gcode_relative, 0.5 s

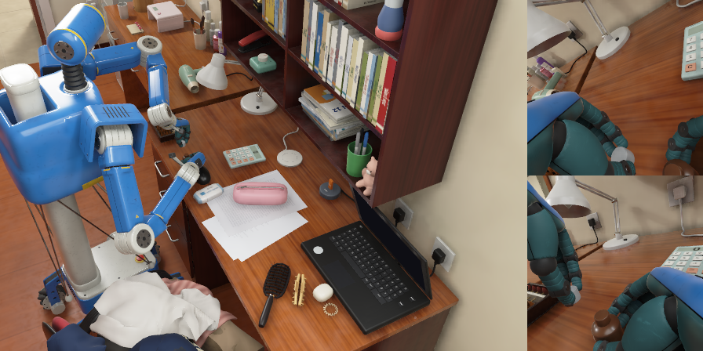R 381 -82 26, -4 85 -53, 100 6 3, 27, tips 15 26 124, 21 69 125, 4 68 125. L 396 -28 73, 0 0 -100, -86 -52 0, 15, tips 15 -31 124, 22 -60 125, 4 -62 125. Camera -346 -1575 1399, 44 60 -66, 81 -59 1

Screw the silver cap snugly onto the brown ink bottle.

T1 G91 G1 X0.0 Y0.0 Z0.0 A0.0 B0.0 C0.0 S12.5
T2 G91 G1 X-13.9 Y-45.7 Z2.5 A0.2 B-0.1 C12.4 S0.2
T2 M100 (thumb) 0.6 -5.2 -2.7
T2 M100 (index) -0.1 3.8 -1.7
T2 M100 (middle) -0.5 1.4 -0.8
